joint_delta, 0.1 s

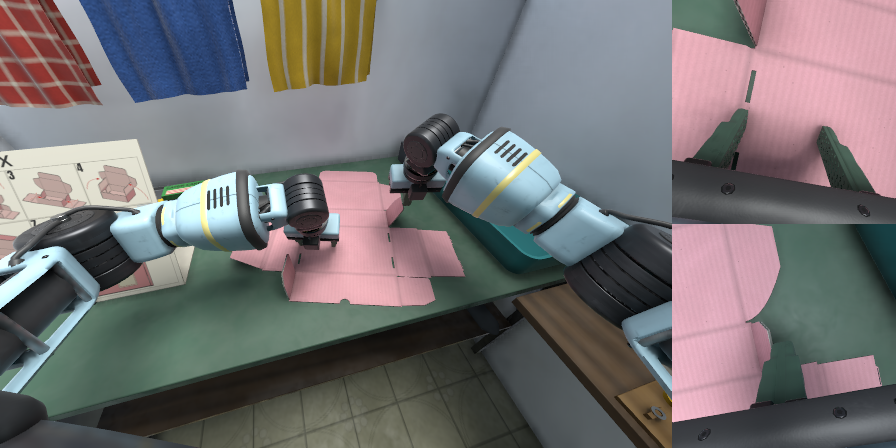R joints 113 15 -71 66 57 -87 41, 707 -113 858, 38 -3 -92, 8 -99 7, 0. L joints 108 27 -82 99 55 -87 75, 590 105 798, 40 3 -92, 7 -100 0, 70. Torso joints 317. Base. Head 7 44. Camera 221 10 1221, 71 9 -69, 13 -99 0

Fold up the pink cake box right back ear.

R488482527487526529514500 L491498495491500509498499 B500500500
